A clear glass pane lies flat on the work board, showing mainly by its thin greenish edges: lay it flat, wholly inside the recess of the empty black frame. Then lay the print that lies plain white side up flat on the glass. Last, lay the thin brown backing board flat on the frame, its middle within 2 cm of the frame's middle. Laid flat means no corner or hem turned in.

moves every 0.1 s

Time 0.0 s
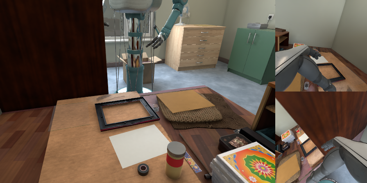C526 R438532572582554481455540420096t515488623i521606624m504606625e412483673 L524557548423552463467516593096t515512623i521394624m504394625e582479616

hold
L494491492497501497500
L484477479493504493500
L477468470491505491500
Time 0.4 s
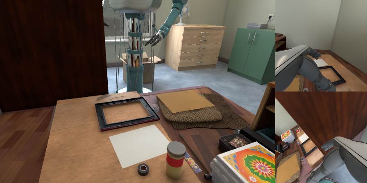C526 R438532572582554481455540420096t515488623i521606624m504606625e412483673 L520550542425555462471525593096t515512623i521394624m504394625e582479617

L475465468490505490500
L475465469489506490500
L475466469489506490500
L475466468489505490500
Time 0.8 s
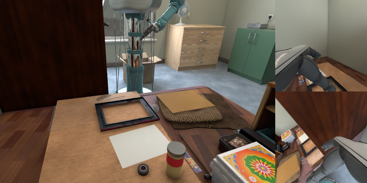C526 R438532572582554481455540420096t515488623i521606624m504606625e412483673 L509536529431560460484542589096t515512623i521394624m504394625e577481618

L475466468490505490500
L475465468490505491500
L475466469489506491500
L474468469489506490500
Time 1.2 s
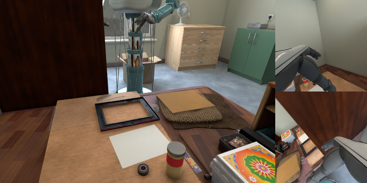C526 R438532572582554481455540420096t515488623i521606624m504606625e412483673 L498522515436563456499557582096t515512623i521394624m504394625e568486615

L472470467490505490500
L470473467491506491500
L468477467493507491500
L466481466494507492500
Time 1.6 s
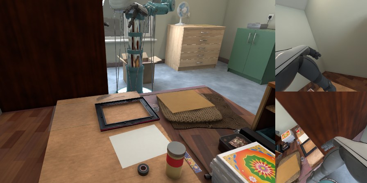C526 R438532572582554481455540421096t515488623i521606624m504606625e412483673 L485511500441566453515565574096t515512623i521394624m504394625e557491603

L464483466494506492500
L464484466494506492500
L463484466494507492500
L464484466494507492500
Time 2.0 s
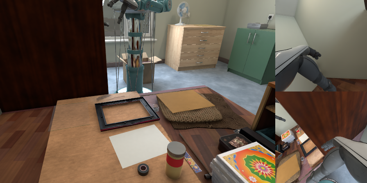C526 R438532572582554481455540421096t515488623i521606624m504606625e412483673 L470504485445569453530569566096t515512623i521394624m504394625e547491584

L464485466494507492500
L463485466494507492500
L463484466494507493500
L463484466495507493500
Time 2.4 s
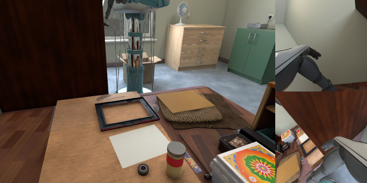C526 R438532572582554481455540421096t515488623i521606624m504606625e412483673 L454497471448571452544570556096t515512623i521394624m504394625e539484563

L464485466495507492500
L474489475496505494500
L489495489
hold
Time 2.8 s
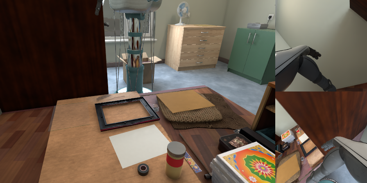C526 R438532572582554481455540421096t515488623i521606624m504606625e412483673 L445494462450572452552569550096t515512623i521394624m504394625e533474548

L501500501
hold
R500501500 L500501499
R500503500e499503500 L500504500e499504501
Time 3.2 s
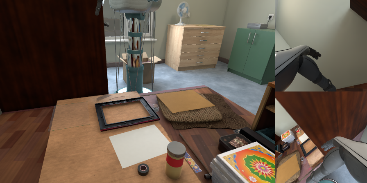C526 R438533572582554481455540420096t515488623i521606624m504606625e412483673 L445494462450572452552569550096t515512623i521394624m504394625e533474547

R500507500e499507500 L500507500e499509501
R500510500e498510500 L500511500e500513501
R500513500e498512500 L500513500e500515500
R500516500e499516500 L500517500e501518500
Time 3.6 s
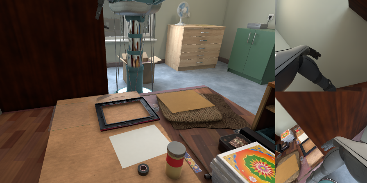C526 R438537572582554481455540420096t515488623i521606624m504606625e412487673 L445498462450572452552569550096t515512623i521394624m504394625e533479548

R500520500e499519500 L500520500e501522499
R500523500e498521500 L500522500e501524499
R500525500e498521499 L500525500e500524500
R500526500e499521499 L500527500e500523499
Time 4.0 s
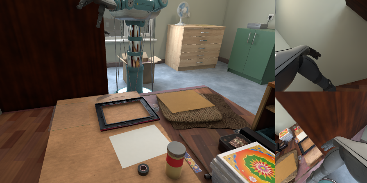C526 R438548572582554481455540420096t515488623i521606624m504606625e411496673 L445510462450572452552569550096t515512623i521394624m504394625e533488547

R500524500e499520499 L500525500e500523499
R500521500e499520500 L500522499e500523499
R500520500e499520500 L500520500e500524500
R500521501e499520500 L500520500e500524500
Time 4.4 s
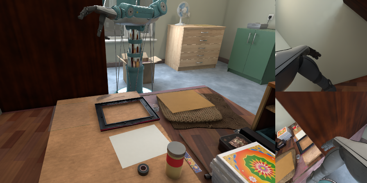C526 R438556572582554481455540420096t515488623i521606624m504606625e411504672 L445518462450572452552569550096t515512623i521394624m504394625e533499547

R500521501e499520500 L500521500e500524500
R500522500e498520499 L500522500e500524499
R500521500e498520499 L500521500e500524499
R500521500e499520499 L500521500e500524499
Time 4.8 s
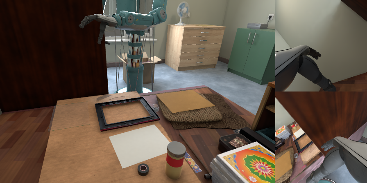C526 R438566572582554481455540420096t515488623i521606624m504606625e410513672 L445527462450572452552569550096t515512623i521394624m504394625e533509547

R500520500e499520499 L500521500e500524500
R500519500e498520499 L500521500e500524500
R500519500501500500500e498519499 L500520500e500524499
R500520500e499519499 L500520500e500524499
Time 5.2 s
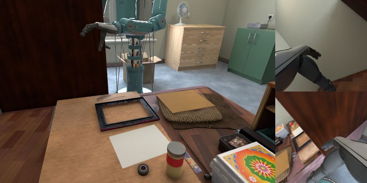C526 R438575573582554481455541421096t515488623i521606624m504606625e409521672 L445537462450572452552569550096t515512623i521394624m504394625e533519547

R500522500e499519499 L500521500e500524499
R500522500e498519499 L500522500e500524499
R500521500e498519499 L500521500500500499500e500524499
R500520500e499519500 L500520500e500524499
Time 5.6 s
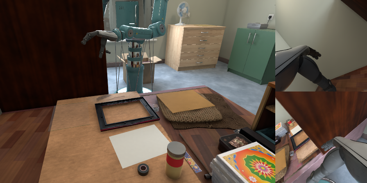C526 R438584572582554481455541421096t515488623i521606624m504606625e409529672 L445547462450573452553569550096t515512623i521394624m504394625e533530547

R500520500e499519500 L500520500e500525500
R500520500e498519500 L500520500e500525500
R500521500e498519499 L499522500e500525499
R500521500e498519499 L500522500e500525499
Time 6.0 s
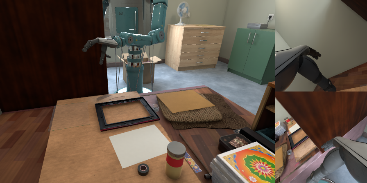C526 R438593572582554481455541421096t515488623i521606624m504606625e408538671 L445556462450573452553569550096t515512623i521394624m504394625e533540547

R500520500e498519500 L500520500e500525500
R500521500e498519500 L500521500e500525499
R500522500e498519499 L500522500e500525499
R500521500e498518499 L500521500e500525499
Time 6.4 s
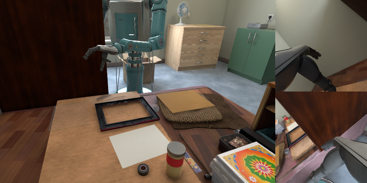C526 R438601572582555481455541421096t515488623i521606624m504606625e407546671 L445564462450573452553569550096t515512623i521394624m504394625e533551546

R500520500e498518499 L500520500e500525499
R500521500e499518499 L500521500e500525499
R500521500e499518499 L500521500e500525499
R500521500e498518499 L500521500e500525499
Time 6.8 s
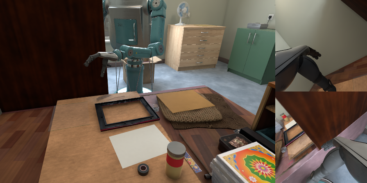C526 R438610572582554481455541421096t515488623i521606624m504606625e407554671 L445573462450573452552569550096t515512623i521394624m504394625e534562546

R500521500e498518499 L500522500e500525499
R500521500e498518499 L500521500e500525499
R500520500e498517499 L500520500e500525499
R500520500e498517499 L500519500e500524499
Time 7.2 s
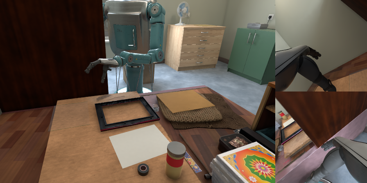C526 R438620573582555481455541421096t515488623i521606624m504606625e406561670 L445583462450573452553569550096t515512623i521394624m504394625e534573546

R500520500e498517499 L500520500e500524499
R500521500e497517499 L500520500e500524499
R500520500e497517499 L500518500e500524499
R500516500e498516500 L500515500e500524498
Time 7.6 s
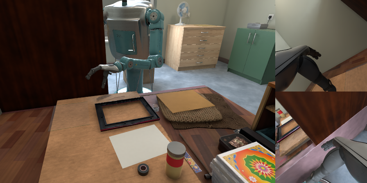C526 R438629573582555481455541421096t515488623i521606624m504606625e405569670 L445591462450573452552569550096t515512623i521394624m504394625e534583545

R500513500499500500500e498514500 L500512500e500521498
R500510500e498510500 L500509500500500501500e500515499
R500506499e499506499 L500505500e501508499
Le501503499
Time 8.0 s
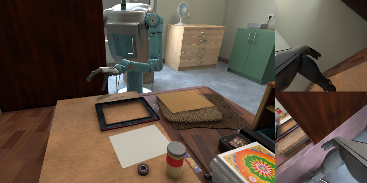C526 R438632572582554481455540420096t515488623i521606624m504606625e404573670 L445594462450572452552569550096t515512623i521394624m504394625e534590545

L499501500499500500500
hold
hold
hold
R500504501 L500506500501500500500
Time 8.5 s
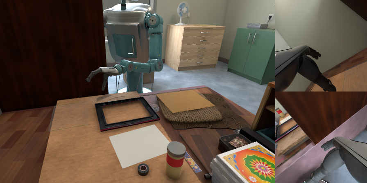C526 R438632572582554481455540421096t515488623i521606624m504606625e404573670 L445594462450572452552570549096t515512623i521394624m504394625e534590545

R500512501e496507498 L500514500e502510498
R500520501501500500500e494514497 L500523500e503520497
R500526500e495518496 L500528499501500499500e502525497
R501526500e495518496 L500525500e502524498
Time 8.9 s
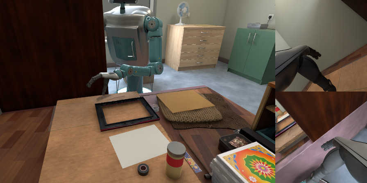C526 R438640573582554481455541421096t515488623i521606624m504606625e402578669 L445603462450573453552569551096t515512623i521394624m504394625e535597544

R500523500e496517497 L500521500e502523498
R499518499e497515498 L500517500499500500500e501523498
R499510499499500500500e497512500 L500508500e501520498
L500501500499500501500
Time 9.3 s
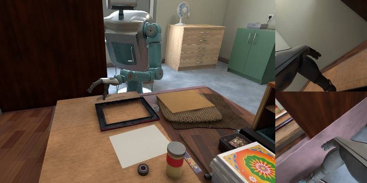C526 R438648572582554481455541421096t515488623i521606624m504606625e401585668 L445610462450573452552569550096t515512623i521394624m504394625e535607543

hold
L501499500
hold
L500502500
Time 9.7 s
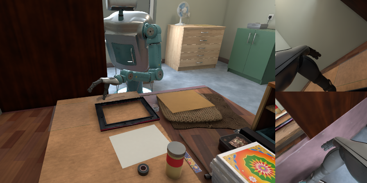C526 R438648572582554481455540421096t515488623i521606624m504606625e401585668 L445609462450572452552570550096t515512623i521394624m504394625e535607543

Lt503498501i500498499
Lt530479502i501490496m500493499
Lt555449491i503474485m500482496
Lt554423470i505467477m500469489
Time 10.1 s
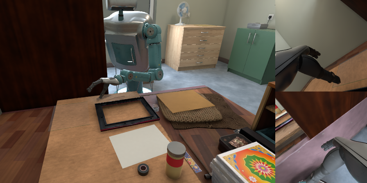C526 R438648572582554481455540421096t515488623i521606624m504606625e401585668 L445609462450572452552570550096t535501625i522389622m504389625e535607543

Lt519413454i504473478m500464480
Lt489434461i503483483m500477485
Lt479463478i501493492m500489490
Lt489488493i501498498m500495496
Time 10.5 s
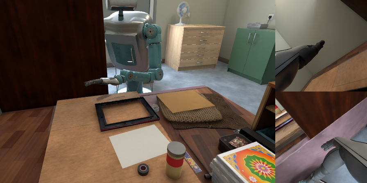C526 R438648572582554481455540421096t515488623i521606624m504606625e401585668 L445609462450572452552570550036t569406579i526358599m504352607e535607543

Lt495501504i501507507m500513510
Lt491509512i502517514m501571520
Lt484515516i503520516m501606486
Lt477516512i502522513m501586449
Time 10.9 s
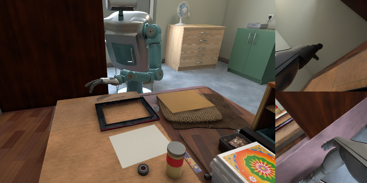C526 R438648572582554481455540421096t515488623i521606624m504606625e401585668 L445609462450572452552570550000t552408588i529374613m505424622e535607543

Lt481512506m500536443
Lt488507502i499510504
hold
Lt500503501m500500497
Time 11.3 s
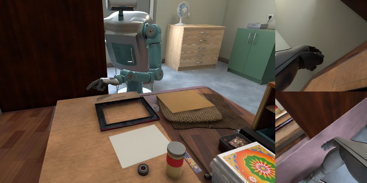C526 R438648572582554481455540421096t515488623i521606624m504606625e401585668 L445609462450572452552570550000t532420594i529390621m505460565e535607543

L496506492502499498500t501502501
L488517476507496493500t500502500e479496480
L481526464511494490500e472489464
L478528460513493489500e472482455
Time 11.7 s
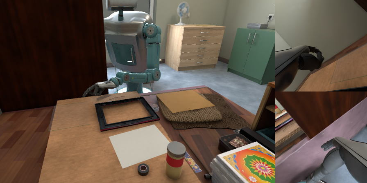C526 R438648572582554481455540421096t515488623i521606624m504606625e401585668 L441616454458580457555560558000t533422594i528390621m505460564e528605535

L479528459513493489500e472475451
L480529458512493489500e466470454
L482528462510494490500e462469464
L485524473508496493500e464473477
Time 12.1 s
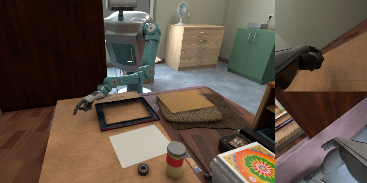C526 R438648572582554481455540421096t515488623i521606624m504606625e401585668 L434627438474591467556542571000t533422594i528390621m505460564e514593516

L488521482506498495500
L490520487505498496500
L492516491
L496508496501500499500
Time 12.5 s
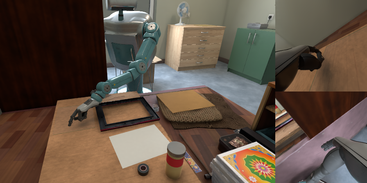C526 R438648572582554481455540421096t515488623i521606624m504606625e401585668 L429637431482595475556531577000t533422594i528390621m505460564e502584511

hold
hold
hold
L509501493500499500500
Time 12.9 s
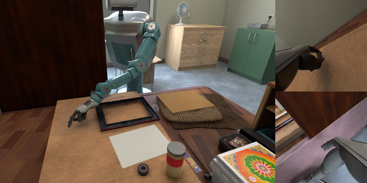C526 R438648572582554481455540421096t515488623i521606624m504606625e401585668 L429638430482595475556531577000t533422594i528390621m505460564e501583510

L517502486500498500500
L520502484500497500500
L518502485
L515505488500499500500
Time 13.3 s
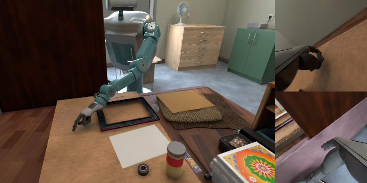C526 R438648572582554481455540421096t515488623i521606624m504606625e401585668 L437639424483595474554531578000t533422594i528390621m505460564e504581508

L510506491500499500500
L505505496
hold
L500500500
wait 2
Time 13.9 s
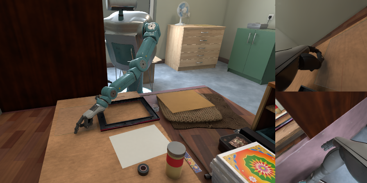C526 R438648572582554481455540421096t515488623i521606624m504606625e401585668 L439640422483595474553531579000t533422594i528390621m505460564e503580506

L500502500
L500504500
L500505500
L500505500
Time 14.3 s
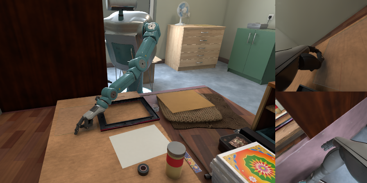C526 R438648572582554481455540421096t515488623i521606624m504606625e401585668 L439642422483595474553531579000t533422594i528390621m505460564e502579506

L500506500
L500506500
L500506500
L501507501
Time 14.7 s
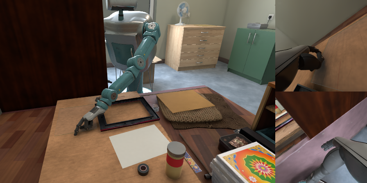C526 R438648572582554481455540421096t515488623i521606624m504606625e401585668 L438643422482595473553532578000t533422594i528388620m505460564e500577506

L501500501i501502501
hold
hold
Li500503502
hold
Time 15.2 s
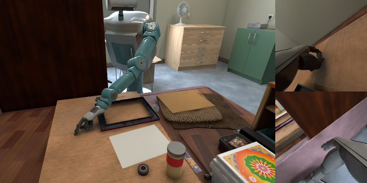C526 R438648572582554481455540421096t515488623i521606624m504606625e401585668 L439643422483595474553531579000t533422594i529388621m505460564e501578506

Li500504502
Li500502501
L501503501i500501500
L499504504501501500500
L496504513501502500500
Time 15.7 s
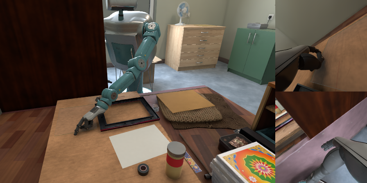C526 R438648572582554481455540421096t515488623i521606624m504606625e401585668 L438643423482595474554532578000t533422594i529387620m505460564e501578506

L494503521501504499500i501504501
L494503524500504499500i501505502
L493504525500505500500i501507502
L493505525501505500500i501508503
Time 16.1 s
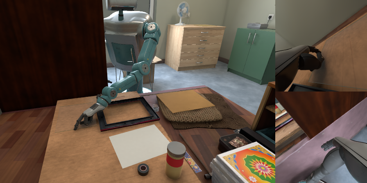C526 R438648572582554481455540421096t515488623i521606624m504606625e401585668 L436644431480595474557532575000t533422594i528387620m505460564e507587512

L493505525501505499500i501508503
L492505525501505499500i501508503
L492505526501505499500i501509503
L493506526501505499500i501509503
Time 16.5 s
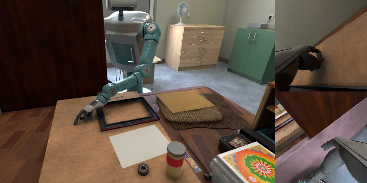C526 R438648572582554481455540421096t515488623i521606624m504606625e401585668 L432644442478594476562533571000t533422594i528388620m505460564e511593517

L493506526501505499500i501510503
L493506525501505498500
L493506526501505498500i501510503
L493507526501505498500
